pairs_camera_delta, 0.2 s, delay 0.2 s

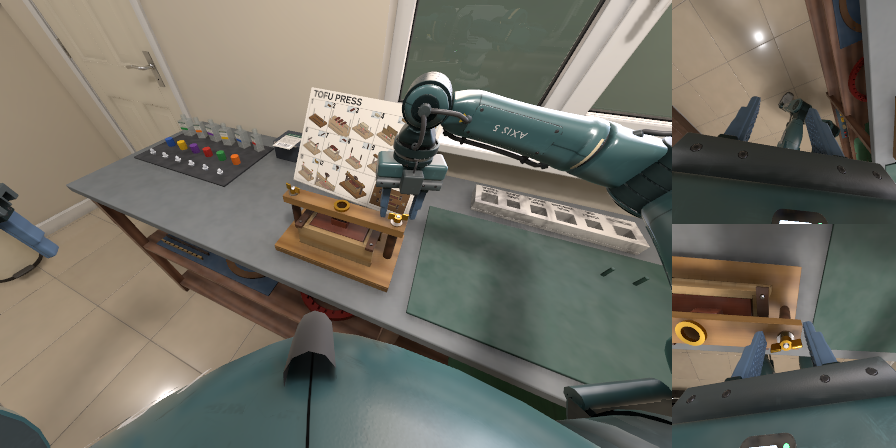R 129 -26 463, 0 70 71, 99 8 -8, 49. L -452 47 314, 1 70 72, 87 -36 34, 60. Base. Camera 477, 0 -69 -72

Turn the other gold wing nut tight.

R: position x=-17 y=-8 z=+4 rotation rx=+0.1 ry=-0.1 rz=-0.1 | L: position x=+0 y=+0 z=+0 | base forward=+0 left=+0 turn_left=+0.0
